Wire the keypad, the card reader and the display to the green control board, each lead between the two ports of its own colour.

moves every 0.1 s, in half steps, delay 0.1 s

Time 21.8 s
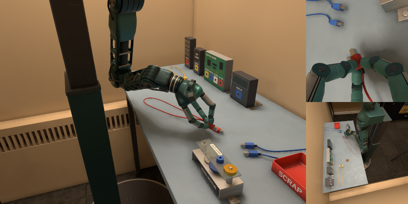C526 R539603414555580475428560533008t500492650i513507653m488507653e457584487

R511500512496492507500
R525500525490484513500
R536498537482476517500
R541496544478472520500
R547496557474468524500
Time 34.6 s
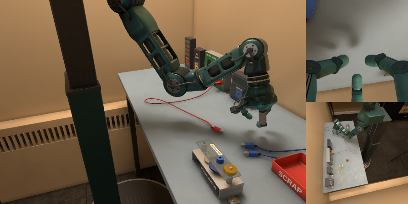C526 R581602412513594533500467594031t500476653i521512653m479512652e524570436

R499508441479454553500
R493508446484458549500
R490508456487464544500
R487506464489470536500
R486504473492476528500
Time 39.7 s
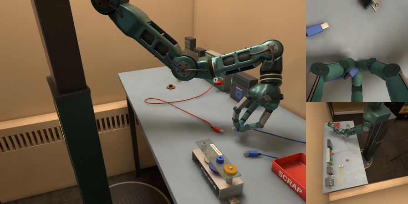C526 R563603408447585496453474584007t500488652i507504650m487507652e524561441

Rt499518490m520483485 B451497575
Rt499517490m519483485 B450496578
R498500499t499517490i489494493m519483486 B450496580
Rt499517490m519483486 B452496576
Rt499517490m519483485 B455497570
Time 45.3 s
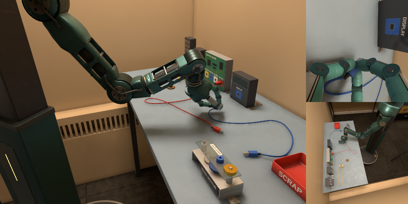C526 R556606451568571518569445453007t500488652i507504651m487507652e466577432

R474496489519546526500t498518489m518480485
R474496489517542525500t498518489m518480484
R476496492515538521500t498518489i496498498m518480484
R489500495513530517500t498518489i496498498m518480484
R510508499509520512500t498518489i496498498m518480484
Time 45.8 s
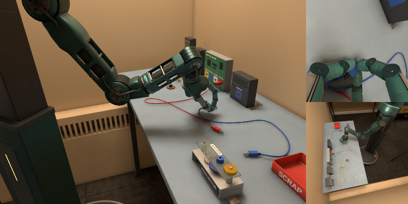C526 R549606449556582506554469422007t500488652i507504651m487507652e465577432

R529512502505510508500t498518490i496498498m518480485
R540516504t498518490i496498498m518480485
R537514504t498518489m518480484
R528512504t498518489m518480484
R520508503t498518489m518480484
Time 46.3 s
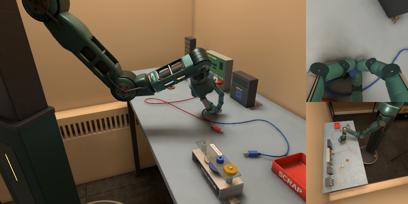C526 R557609449552585505550474418007t500488652i507504651m487507652e472572432

R513508501t498518490m518480485
R510504499t498518490m518480485
R506502499t498518489m518480484
Rt498518489m518480484
Rt498518489m518480485
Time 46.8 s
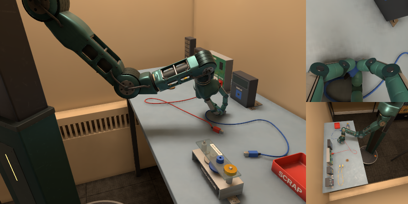C526 R559611449553585505550474418007t500488652i507504651m487507652e473571432

Rt498518490m518480485
Rt499510495i498499499m510490493
Rt500499500i499500500m501500500
Ri501501500m499500500
Rt500499500i502501500m499501500
Rt500499499i503502500m499501499
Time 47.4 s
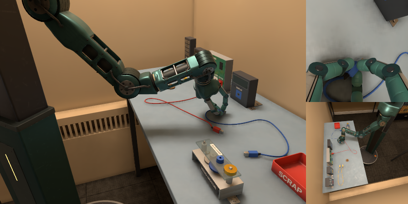C526 R559611449553585505550474418011t500485652i508505651m485509652e473571432

Rt500498499i503502500m498501499
Rt500493500i508505501m494503500
Ri508505501
Rm497502501
Ri504502501m500500501
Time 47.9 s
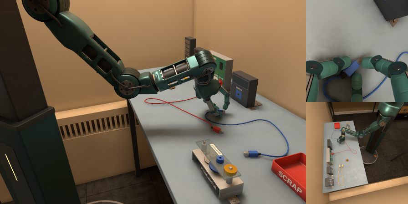C526 R559611449553585505550474418026t500478652i517510651m480512652e473571432

R500498500
R500494500
R500484500
R500474500
R500468500
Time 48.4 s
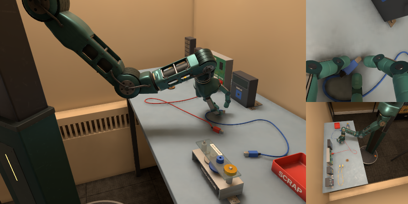C526 R559609449553585505550474418027t500478652i518511652m480511653e474571432

R500466500
R500474500
hold
R499498502
hold
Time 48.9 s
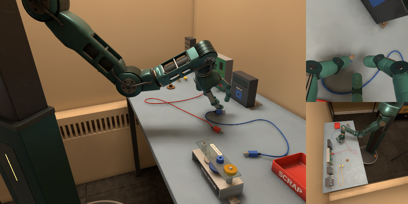C526 R559603449553585505550474418027t500478652i518511652m480511653e475570432

R500500500
R499498497503502499500t500497500i503502500m498501499
R494494494509506501500
R489490491516508505500t500498500i502501500m499501500
R484486488522510507500
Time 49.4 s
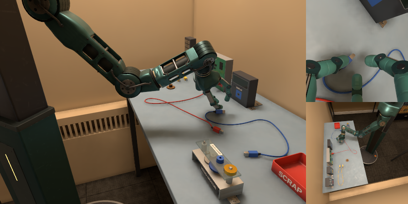C526 R558602449552585507548477415032t500476652i521512652m479512652e474570431

R482482484525512509500
R477480481529512511500
R474476477530512512500
R473476476530512512500
R473474479530514512500
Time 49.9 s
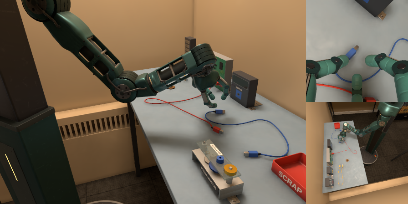C526 R552596444546585525538506408032t500476652i521512652m479512653e472572424

R473476479532514513500
R473476479533514511500
R472476478531512510500
R473476476529510514500
R473476476527506514500
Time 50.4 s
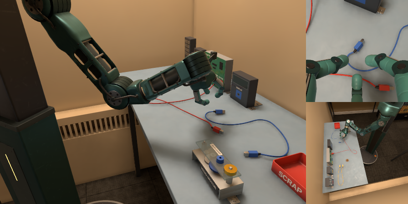C526 R545590439542581542527533409032t500476652i521512652m479512653e468574418

R473478476523504512500
R474480477519500512500
R478482479515498510500
R483486485510498506500
R489492491507498504500
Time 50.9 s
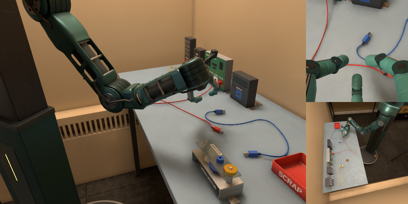C526 R538584433534576556521552417032t500476652i521512652m479512653e466573412

hold
hold
hold
B502500503
B506500511
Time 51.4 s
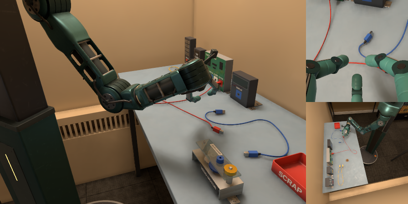C526 R538584433533575557521553418032t500476652i521512652m479512653e466573411

B513500524
B521501541
B529502557
R502500508 B534503570
R500500507 B539504579
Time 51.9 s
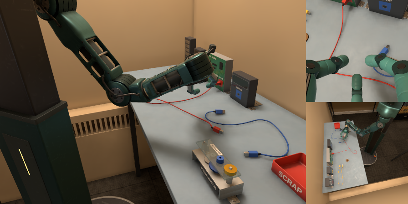C526 R540584453527575560529553420032t500476652i521512652m479512653e470573422

B543505585
R498500503 B546505588
R498500503 B548506588
B549506588
B548506585
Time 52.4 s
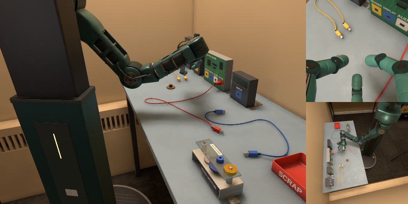C526 R531584517507575566552553433032t500476652i521512652m479512653e474573468

B545506578
B542505571
B537505561
R500498496500500500500 B532504551
B526503539
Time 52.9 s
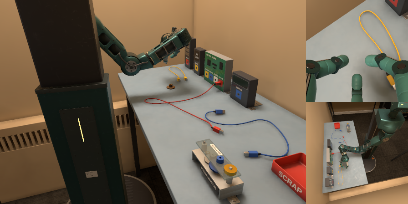C526 R509584563490576565567553449032t500476652i521512652m479512653e466573501

B519503525
B511503515
R504498493
B502502495
B503502485
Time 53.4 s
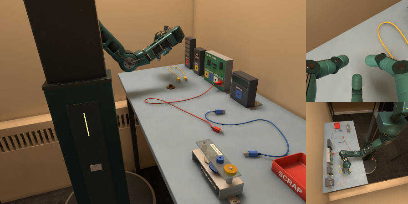C526 R504584572487575564570553452032t500476652i521512652m479512653e464573509

B506502473
R498502503 B509502461
R499502502 B512502450
B514502439
B516501429
